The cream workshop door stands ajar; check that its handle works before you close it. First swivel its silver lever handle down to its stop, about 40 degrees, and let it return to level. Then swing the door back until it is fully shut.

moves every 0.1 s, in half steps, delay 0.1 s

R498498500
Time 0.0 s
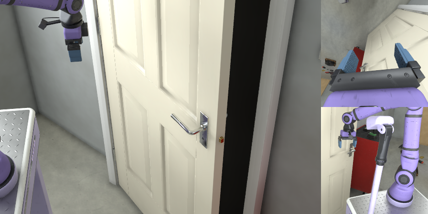C542 R423768622499600500492500600094e362671551

R505506497503502496500
R518518493508506489500
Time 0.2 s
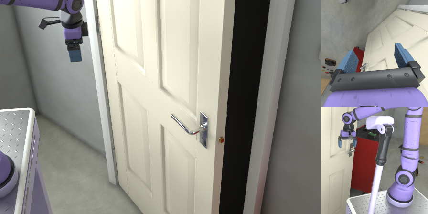C542 R424768622500600500492500600094e362671551

R533534486516512481500
R549546479522518474500
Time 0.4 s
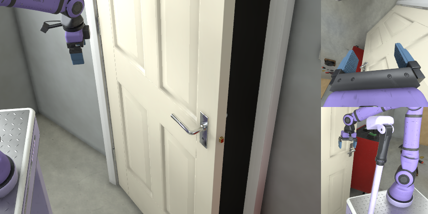C542 R426771621505600504495496600094e362671551

R560556473527520469500
R569564469531522465500
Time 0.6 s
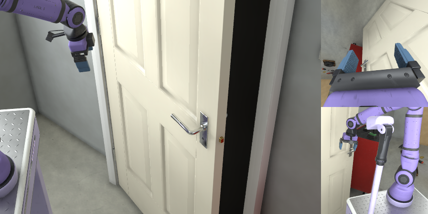C542 R433777619515598512501488599094e362671551

R561556471528520471500
R541536478520514480500
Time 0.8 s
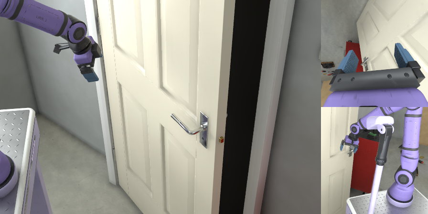C542 R440784615528594521507476597094e364671551

R525520487515508487500
R521516488512506490500
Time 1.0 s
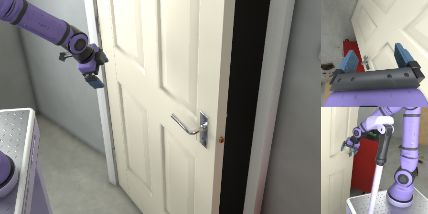C542 R444787614535590526510469595094e366672552

R521518488512506490500
R521516488512506490500
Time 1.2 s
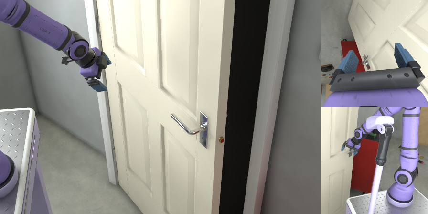C542 R447789612538588529511464593094e367672553

R521516488510506490500
R519516487510506492500
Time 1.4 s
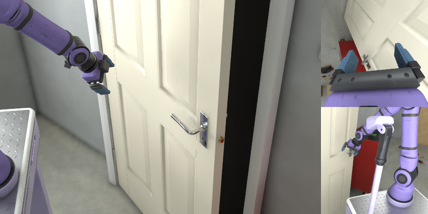C542 R449791611542585532512460591094e369672553

R516514489507504493500
R512510490507504493500
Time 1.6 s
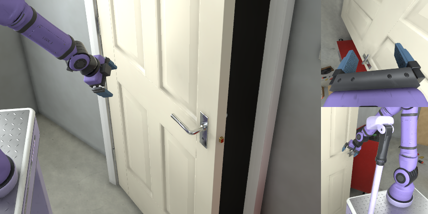C542 R451793610545583534512456589094e373673552

R509508494507502495500
R512508492507502495500
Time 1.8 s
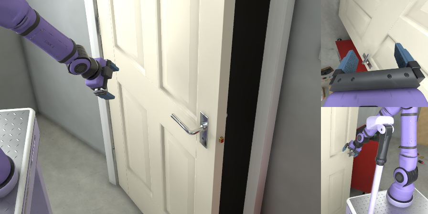C542 R453794609547581536512454588094e376673551

R512506490509502494500
R510506492509504496500
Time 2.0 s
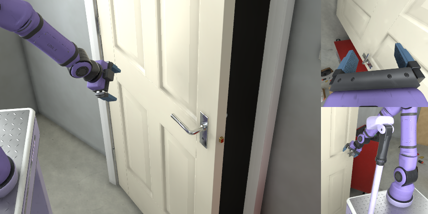C542 R454795608549579538512451586094e379674549

R512508492507504495500
R511508494507502495500
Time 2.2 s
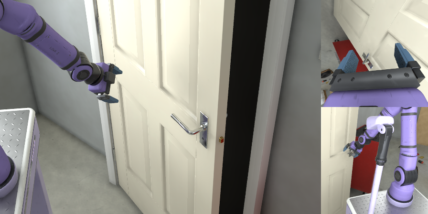C542 R456796607550577540513448585094e382674547

R510508492507502495500
R510508492507502495500
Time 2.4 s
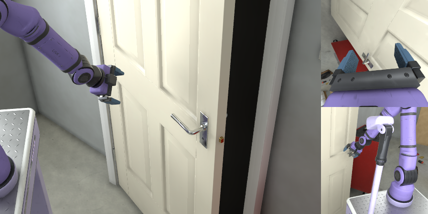C542 R457797607552575541512446583094e384675546

R512508492509504494500
R531522480521506488500
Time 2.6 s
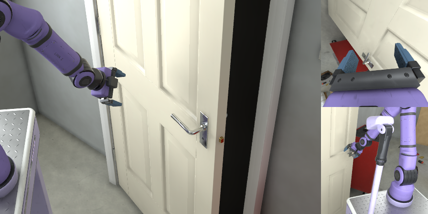C542 R459798606554573543512443581094e387676544

R555540460536510481500e613546445
R568548446547510479500e640570422
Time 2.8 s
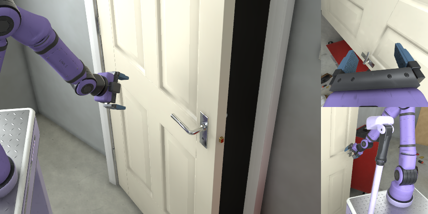C542 R463801603559565548511435575094e393678542

R568546442551510478500e646592400
R565544439551510478500e639610387
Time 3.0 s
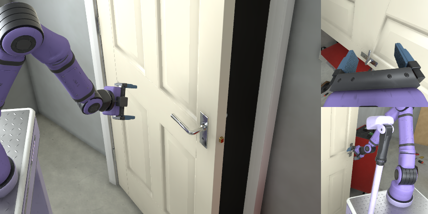C542 R471807597565551556508422562094e408685534

R563544437551510478500e625626382
R557540440547508479500e599628391
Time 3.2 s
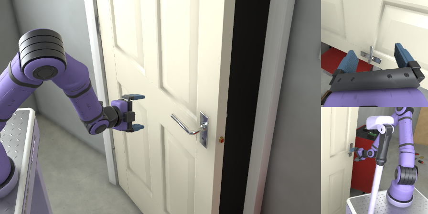C542 R478812591571535561504411545094e423696522

R550538443543508480500e579624401
R535528456534506484500e553600427
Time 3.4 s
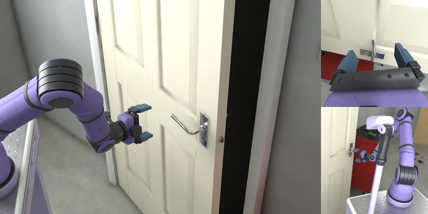C542 R485816585575518564498404529094e434710510

R525522468523504488500
R514512482514502493500
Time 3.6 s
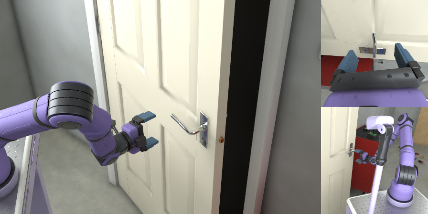C542 R488819580577507564494402518094e440721502

hold
hold
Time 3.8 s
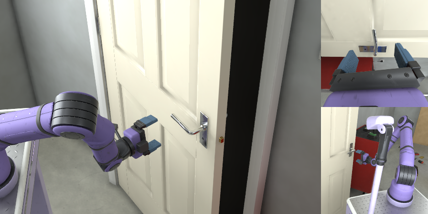C542 R490820579577502563492401514094e442726498

hold
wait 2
R497496504
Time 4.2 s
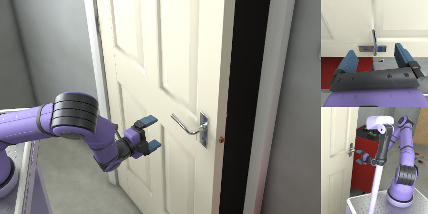C542 R490820579577503563492401514094e442726498

hold
hold
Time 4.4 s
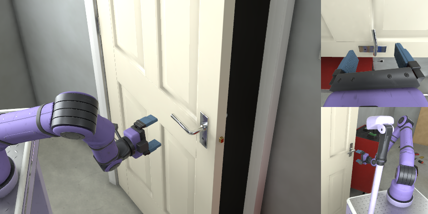C542 R490820579577503563492401514094e442726498

R498498502
hold
R503498505500500500460
R520500514500504500460
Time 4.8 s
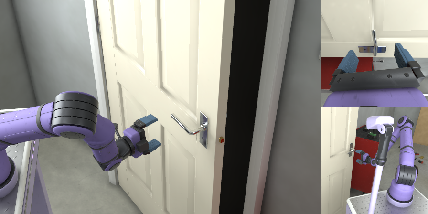C542 R490820579577503563492401514094e442726498

R540500526502508498460
R552500535502510498472
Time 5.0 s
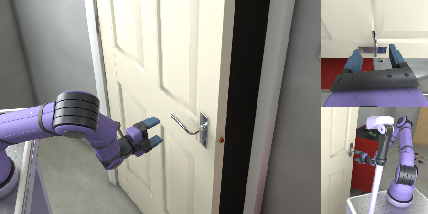C542 R493820581578502562492401514058e443727500

R559498540502510498500
R559496542502506498500
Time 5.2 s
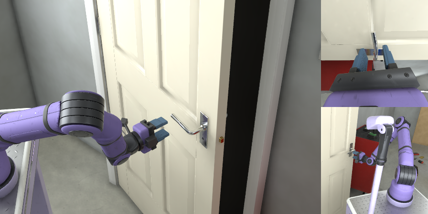C542 R499820585581501559492401513040e446729503

R555498539500504498500
R546498534
